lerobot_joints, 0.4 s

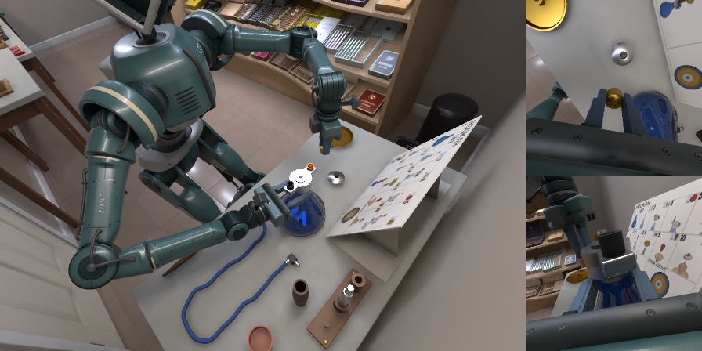R joints 27 62 -59 114 -139 -14 13, 467 -126 160, 62 78 0, 78 -62 0, 48. L joints 84 17 -83 84 -97 95 95, 493 39 165, 1 0 -100, 48 -88 0, 24. Torso joints 327. Base. Camera 575 -519 722, -31 55 -77, 93 36 -11
{"right_j1.pos": 27.2, "right_j2.pos": 61.7, "right_j3.pos": -59.3, "right_j4.pos": 113.6, "right_j5.pos": -138.6, "right_j6.pos": -13.9, "right_j7.pos": 12.8, "right_grip.pos": 43, "left_j1.pos": 83.6, "left_j2.pos": 17.3, "left_j3.pos": -82.6, "left_j4.pos": 83.7, "left_j5.pos": -97.2, "left_j6.pos": 94.8, "left_j7.pos": 94.5, "left_grip.pos": 22, "t1.pos": 326.6, "forward.pos": 0.0, "left.pos": 0.0, "turn_left.pos": 0.0}

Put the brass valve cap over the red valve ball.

{"right_j1.pos": 27.2, "right_j2.pos": 61.7, "right_j3.pos": -59.3, "right_j4.pos": 113.6, "right_j5.pos": -138.6, "right_j6.pos": -13.8, "right_j7.pos": 12.7, "right_grip.pos": 34, "left_j1.pos": 88.9, "left_j2.pos": 3.8, "left_j3.pos": -78.9, "left_j4.pos": 73.7, "left_j5.pos": -94.1, "left_j6.pos": 100.5, "left_j7.pos": 138.0, "left_grip.pos": 0, "t1.pos": 326.6, "forward.pos": 0.1, "left.pos": 0.0, "turn_left.pos": 0.0}
